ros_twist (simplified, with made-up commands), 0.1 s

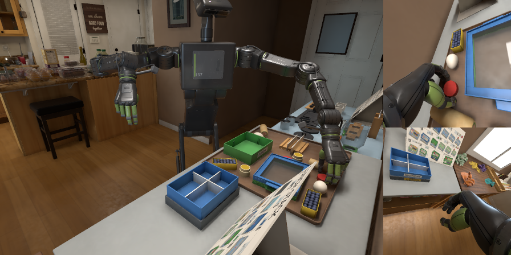R 443 -345 219, -7 0 -100, 100 1 -7, 17, tips 15 31 125, 24 63 125, 6 63 125, -10 41 66, -21 39 60. L 606 369 27, 0 0 -100, -98 22 0, 55, tips 15 -13 125, 23 -84 125, 6 -81 125, -10 -40 65, -21 -39 59. Base. Camera 1204 -211 512, -91 10 -40, 11 99 0

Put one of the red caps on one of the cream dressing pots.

right_twist: {linear: {x: 0.000, y: 0.000, z: 0.000}, angular: {x: 0.00, y: 0.00, z: 0.00}}
right_gripper: {position: 0.017}
right_thumb: {thumb_x: 0.000, thumb_y: 0.000, thumb_z: 0.000}
right_index: {index_x: 0.000, index_y: 0.000, index_z: 0.000}
right_middle: {middle_x: 0.000, middle_y: 0.000, middle_z: 0.000}
right_ring: {ring_x: 0.000, ring_y: 0.000, ring_z: 0.000}
right_little: {little_x: 0.000, little_y: 0.000, little_z: 0.000}
left_twist: {linear: {x: -0.002, y: -0.004, z: -0.021}, angular: {x: 0.00, y: 0.00, z: 0.00}}
left_gripper: {position: 0.057}
left_thumb: {thumb_x: 0.000, thumb_y: 0.000, thumb_z: 0.000}
left_index: {index_x: 0.000, index_y: 0.000, index_z: 0.000}
left_middle: {middle_x: 0.000, middle_y: 0.000, middle_z: 0.000}
left_ring: {ring_x: 0.000, ring_y: 0.000, ring_z: 0.000}
left_little: {little_x: 0.000, little_y: 0.000, little_z: 0.000}
cmd_vel: {linear: {x: 0.000, y: 0.000}, angular: {z: 0.00}}
